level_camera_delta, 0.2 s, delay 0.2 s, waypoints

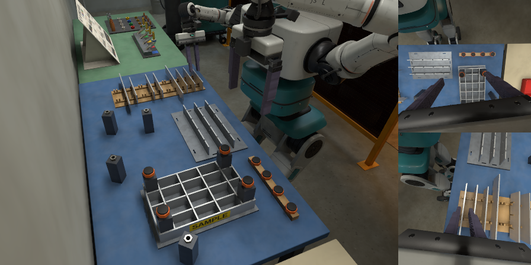R -24 612 1197, 12 94 -33, -93 -1 -36, 24. L 126 388 607, 0 100 0, 48 0 -88, 128. Base. Camera 687, 0 64 76, 100 0 0

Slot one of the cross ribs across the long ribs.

R502529507501500499500 L500500500 B500500500
